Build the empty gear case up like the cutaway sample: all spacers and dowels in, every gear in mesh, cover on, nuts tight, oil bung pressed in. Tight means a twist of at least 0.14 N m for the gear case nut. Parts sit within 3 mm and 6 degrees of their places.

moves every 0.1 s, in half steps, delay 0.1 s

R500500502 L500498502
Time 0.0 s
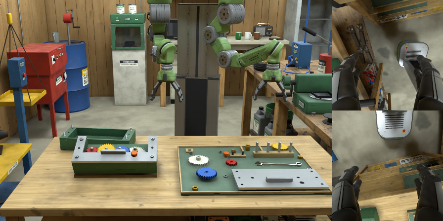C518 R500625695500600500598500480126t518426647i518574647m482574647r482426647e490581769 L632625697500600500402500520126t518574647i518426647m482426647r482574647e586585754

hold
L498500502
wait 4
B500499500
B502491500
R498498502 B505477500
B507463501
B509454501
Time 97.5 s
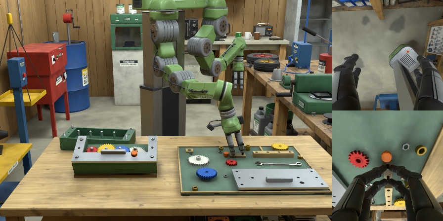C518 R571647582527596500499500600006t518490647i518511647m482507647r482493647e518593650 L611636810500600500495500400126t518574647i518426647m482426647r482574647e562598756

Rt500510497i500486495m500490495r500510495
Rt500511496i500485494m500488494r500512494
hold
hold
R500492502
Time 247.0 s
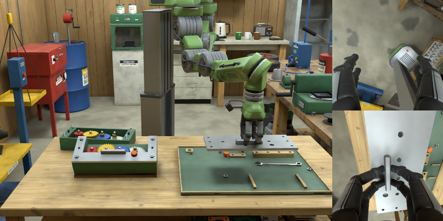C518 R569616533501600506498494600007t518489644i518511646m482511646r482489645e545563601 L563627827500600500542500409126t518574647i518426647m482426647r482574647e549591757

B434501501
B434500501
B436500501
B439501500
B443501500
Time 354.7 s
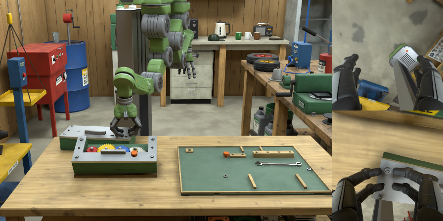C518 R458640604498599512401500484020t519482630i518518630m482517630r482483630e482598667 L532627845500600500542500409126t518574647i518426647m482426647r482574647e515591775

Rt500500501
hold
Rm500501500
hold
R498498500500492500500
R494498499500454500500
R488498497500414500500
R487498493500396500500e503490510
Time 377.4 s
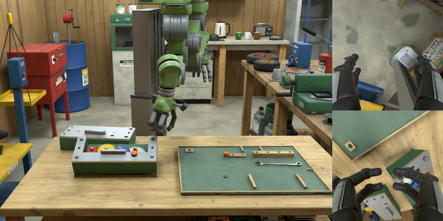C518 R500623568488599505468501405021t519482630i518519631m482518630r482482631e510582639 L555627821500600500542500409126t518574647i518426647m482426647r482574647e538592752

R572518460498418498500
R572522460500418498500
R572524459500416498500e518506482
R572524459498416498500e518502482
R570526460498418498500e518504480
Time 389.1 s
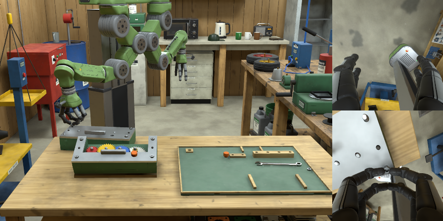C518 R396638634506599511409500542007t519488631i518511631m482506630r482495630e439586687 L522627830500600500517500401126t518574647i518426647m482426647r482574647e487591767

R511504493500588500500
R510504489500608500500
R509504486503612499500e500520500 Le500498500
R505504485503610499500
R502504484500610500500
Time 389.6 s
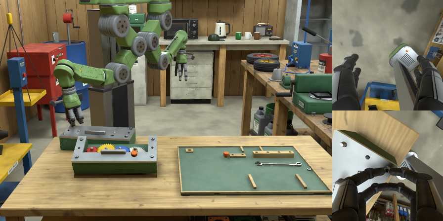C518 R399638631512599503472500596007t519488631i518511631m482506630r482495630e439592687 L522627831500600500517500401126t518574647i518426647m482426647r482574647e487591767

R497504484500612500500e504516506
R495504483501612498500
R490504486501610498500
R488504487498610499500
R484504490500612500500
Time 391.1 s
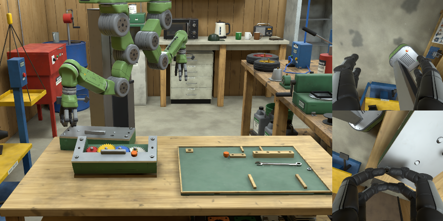C518 R390638628488599496529500404007t519488631i518511630m482506630r482495630e438609686 L522628830500600500517500401126t518574647i518426647m482426647r482574647e487591767

R498504516500612500500
R503504516500610500500
R505504515500610500500
R508504513500612500500i501487493
R510504512502612501500
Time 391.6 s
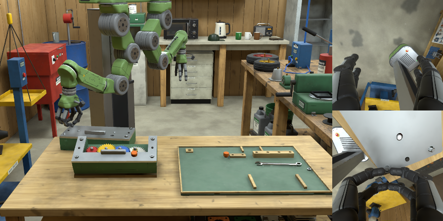C518 R391638632491599508432500427007t519488631i518511630m482506630r482494630e438603686 L522628831500600500517500401126t518574647i518426647m482426647r482574647e487591767

R514504509502610501500
R512504507500602500500
R508504503500566500500
hold
hold
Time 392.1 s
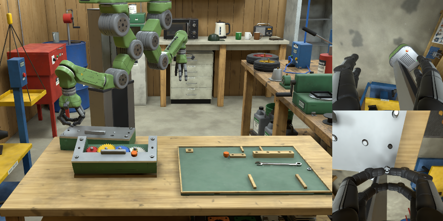C518 R394638634500599512400500497007t519488631i518511630m482506630r482494630e438597686 L522627831500600500517500401126t518574647i518426647m482426647r482574647e487591767

hold
Rt500505498i500493497m500494497r500506497
Rt500501500i500499500m500499500r500501500
Rt500499500i500501500m500501500r500499500
R499504502t500498500i500502500m500502500r500498500
Rt500497500i500503500m500502499r500498499
Rt500496500i500504500m500503499r500497499
Rt500493500i500507500m500510500r500490500
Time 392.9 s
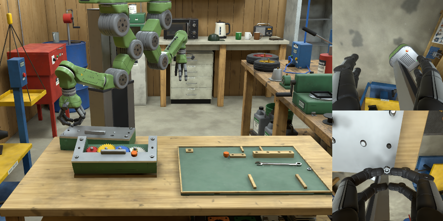C518 R394639634500599512400500499012t519485631i518513630m482508630r482492630e438598686 L522627830500600500517500401126t518574647i518426647m482426647r482574647e487591767

R500498500t500495500i500505500r500490501
Rt500499500
hold
hold
hold
R496500499500474500500
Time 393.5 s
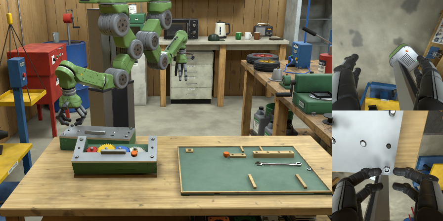C518 R394639634500599512400500499022t519481631i518519630m482518630r482482631e438597686 L522627830500600500517500401126t518574647i518426647m482426647r482574647e487591767

R490502498500428500500
R487502495500396500500e507494509 Le500502500
R486500491500388500500
R487500489500386500500
R490500488500386500500
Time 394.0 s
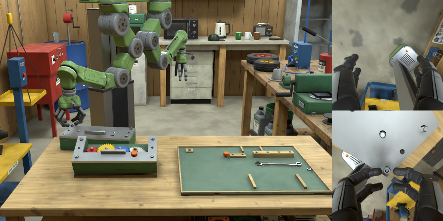C518 R391639633491599509431500428021t519481631i518519630m482518630r482482631e439596688 L522627830500600500517500401126t518574647i518426647m482426647r482574647e487591767

R495498485500386500500
R497500484500386500500
R500500483500386500500
R504500484500386500500
R508498484500386500500
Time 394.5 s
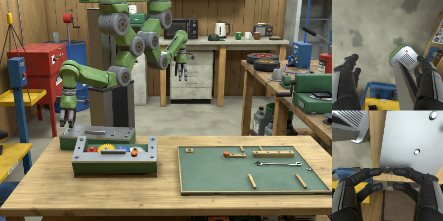C518 R390639628488599498522501402021t519481631i518519630m482518630r482482631e441595690 L522627830500600500517500401126t518574647i518426647m482426647r482574647e487591767

R511500487500388500500
R514500490498388499500
R515500495498386499500
R516500497500386500500e499494497
R517500500500386500500
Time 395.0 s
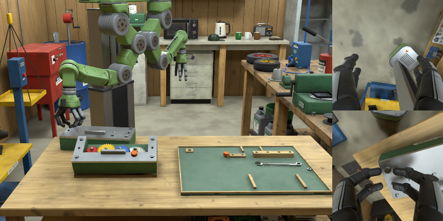C518 R394639625498599488599500484021t519481631i518519630m482518630r482482631e442592691 L522627830500600500517500401126t518574647i518426647m482426647r482574647e487591767

R516500504500384500500e496490494 Le500502500
R516498508500386500500e494492494 Le500504500
R513498511500386500500
R510500512500386500500e493494491
R507500515500386500500e491500490
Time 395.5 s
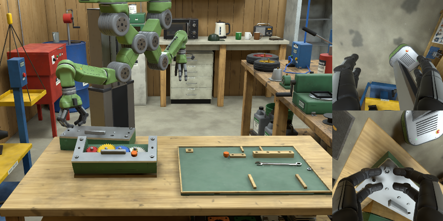C518 R398639627510599493559500580021t519481631i518519630m482518630r482482631e440590689 L522627830500600500517500401126t518574647i518426647m482426647r482574647e487592767

R505500517500384500500e493498491
R500500517500384500500t500506500i500495500m500495500r500505500e493492491 Le500502500
R496500516500386500500
R496500511500412500500i500495500r500505500
R500500506500458500500t500499500i500499500m500499500r500501499
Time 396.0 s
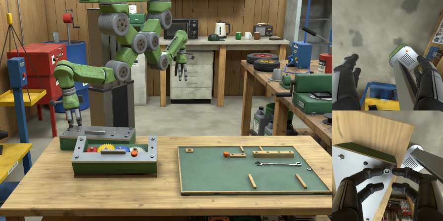C518 R399639631511599505458500591013t519486631i518515630m482514630r482486631e439586688 L522627830500600500517500401126t518574647i518426647m482426647r482574647e487592768

Rt500501498i500497498m500497498r500504497
Rt500504496i500492495m500492495r500509494
R499500497500526500500t500510495i500485492m500486492r500515492
R502500490500570500500t500507497i500489495m500490495r500510496
R501500485500598500500t500508497i500489495
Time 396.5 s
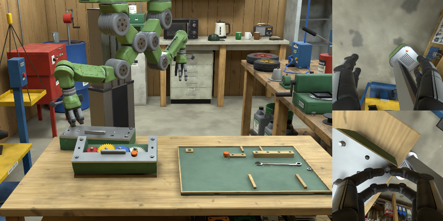C518 R399639632511599505456501590008t519487629i518511629m482507626r482494626e439587688 L522627830500600500517500401126t518574647i518426647m482426647r482574647e487592768

R500502483500608500500i500488493m500493497r500506497
R495502483501612498500i500488494m500493497r500505498
R493502485501612498500t499506497i500491495m500496499r500503499
R490502486500610500500t499504498i500493497m500498500r500501500
R487502489500610500500t500503499i500495498m500500501r500499501
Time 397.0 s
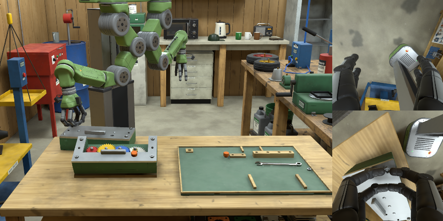C518 R399639627511599493551500586008t519488630i518512630m482506627r482495627e439596688 L522627830500600500517500401126t518574647i518426647m482426647r482574647e487592768

R484502490500610500500t500502500i500496499m500501501
R483504494500610500500i500497499m500502501r500498501
R482504498500610500500t500501500i500497499r500498501
R482504502500610500500i500498499m500502501
R483504505498610499500r500498501
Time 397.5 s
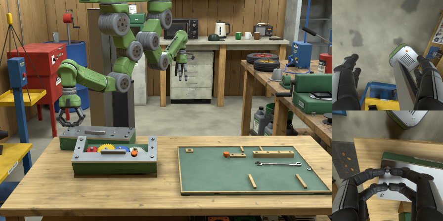C518 R394639625498599488599501489008t518488630i518512630m482508629r482492629e439605688 L522627830500600500517500401126t518574647i518426647m482426647r482574647e487592768

R485504507498610499500t500500501
R486504510500610500500i500498500
R487504512500610500500
R491504514500610500500t500501500i500497499r500501500
R495504515500610500500
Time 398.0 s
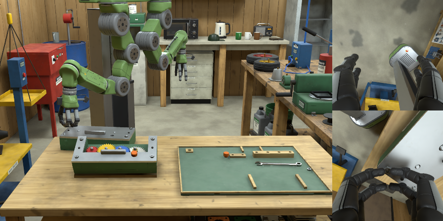C518 R390639627488599495541500409009t518488630i518513630m482510630r482491629e438608687 L522627831500600500517500401126t518574647i518426647m482426647r482574647e487592768

R498502516500612500500
R500502517500610500500
R503502516500610500500
R507504515500610500500
R510504512500610500500
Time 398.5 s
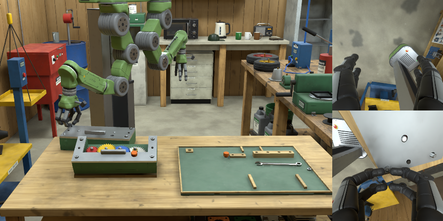C518 R390639632489599506451500413009t518488630i518512630m482510630r482491629e438606686 L522627830500600500517500401126t518574647i518426647m482426647r482574647e487592768

R514502509500610500500
R514502507500612500500t500502499m500499499
R516504504500612500500i499497499
R513502500500584500500t500501500i500499500m500499500
R506502500501540498500t500500501i500500501m500501500
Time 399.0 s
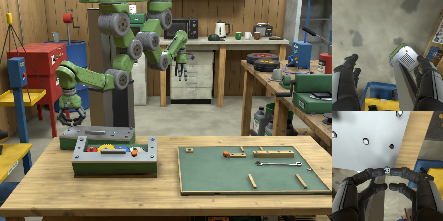C518 R395639634500599512400500499009t518487630i518512630m482509629r482492629e438598686 L522627831500600500517500401126t518574647i518426647m482426647r482574647e487592768

Rt500499500i500501500m500502501r500499500
Rt500498500i500502500m500503501r500498500
Rt500497500i500503500m500503500r500497500
Rt500497500i500504500m500504500r500496500
Rt500496500i500505500m500506500r500493501
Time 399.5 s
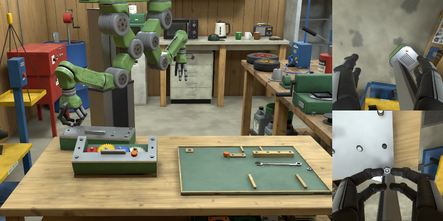C518 R395639634503599512401501517014t518485630i518514630m482512630r482489629e438597686 L522627830500600500517500401126t518574647i518426647m482426647r482574647e487592768

Ri500503500m500506501r500493501
hold
hold
hold
hold
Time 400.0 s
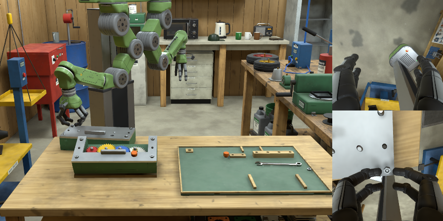C518 R395639634503599512401501517021t518481630i518518630m482518630r482482630e438597686 L522627830500600500517500401126t518574647i518426647m482426647r482574647e487592768

hold
R492500499499454502500
R485500499499408502500
R484500496500392500500
R486500493500392500500
R488500491500392500500
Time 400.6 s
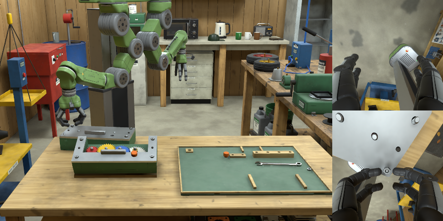C518 R392639633494599511412500453021t518481630i518518630m482518631r482482630e438597687 L522627830500600500517500401126t518574647i518426647m482426647r482574647e487592768

R490500488500392500500
R490498486499390502500
R495498485500390500500
R499500485500392500500
R502502484500392500500
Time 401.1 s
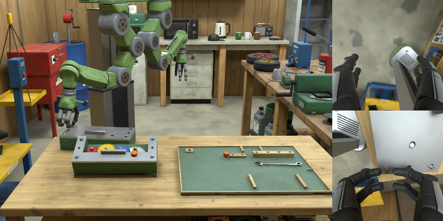C518 R390639629488599501496500400021t518481630i518518630m482518631r482482630e440596690 L522627830500600500517500401126t518574647i518426647m482426647r482574647e487592768

R505500485500392500500
R507498486500392500500
R510500489500390500500
R513500492498390499500
R515500495500392500500
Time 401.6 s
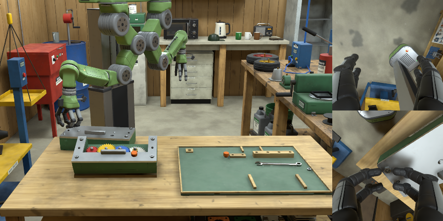C518 R393639625495599489590500456021t518481630i518518630m482518631r482482630e442593692 L522627830500600500517500401126t518574647i518426647m482426647r482574647e487592768

R514498497500392500500
R517500500500390500500e498496495
R516500504500390500500e496496494 Le500502500
R514500507500392500500e495492492 Le500504500
R514500509500390500500
